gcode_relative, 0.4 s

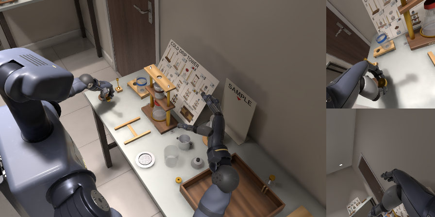R 469 -97 571, -24 97 -5, 87 24 43, 96, tips 15 -12 123, 21 106 124, 4 106 125, -13 107 122, -28 104 102. L 417 576 74, 0 0 -100, -89 -45 0, 21, tips 15 -28 124, 23 -64 125, 6 -63 125, -10 -40 60, -21 -39 54. Base. Camera 70 -591 1251, 35 59 -73, 86 -51 0

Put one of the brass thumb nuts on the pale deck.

T2 G91 G1 X49.5 Y-30.4 Z92.1 A0.1 B-0.2 C9.9 S5.5
T2 M100 (thumb) 0.1 -3.5 -1.2
T2 M100 (index) -0.4 3.2 -0.8
T2 M100 (middle) 0.1 2.3 -0.2
T2 M100 (ring) 0.1 -1.6 -3.0
T2 M100 (little) -0.6 -1.9 -3.0
